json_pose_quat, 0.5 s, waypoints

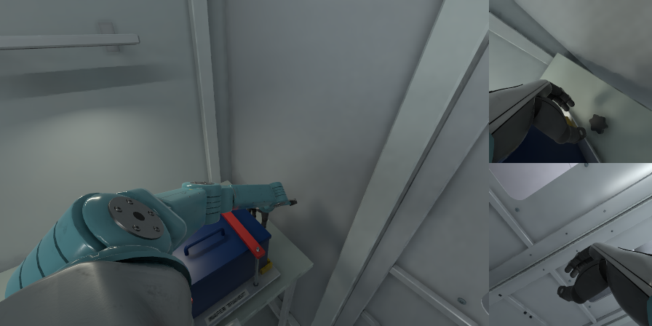R 432 -444 1027, 43 -31 -85, 89 -2 46, 30, tips 15 24 124, 21 69 125, 4 69 125. L 452 534 792, -14 -12 -98, -5 -99 13, 48, tips 15 -16 124, 21 -78 125, 4 -79 125. Base. Head 57 33. Camera 93 75 1460, 46 70 -54, 84 -54 0
{"right": {"position": [0.432, -0.444, 1.027], "rotation": [0.272, 0.710, 0.647, 0.057], "gripper": 0.030, "thumb": [0.015, 0.024, 0.124], "index": [0.021, 0.069, 0.125], "middle": [0.004, 0.069, 0.125]}, "left": {"position": [0.452, 0.534, 0.792], "rotation": [0.065, 0.995, -0.030, -0.070], "gripper": 0.048, "thumb": [0.015, -0.016, 0.124], "index": [0.021, -0.078, 0.125], "middle": [0.004, -0.079, 0.125]}, "base": [0.000, 0.000, 0.000], "head": [0.995, 0.575]}

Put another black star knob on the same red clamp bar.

{"right": {"position": [0.432, -0.444, 1.026], "middle": [0.005, 0.068, 0.125]}, "left": {"position": [0.466, 0.509, 0.743], "rotation": [0.063, 0.995, -0.030, -0.069], "thumb": [0.015, -0.015, 0.124], "index": [0.021, -0.078, 0.126], "middle": [0.004, -0.078, 0.125]}, "base": [0.000, 0.000, 0.001]}
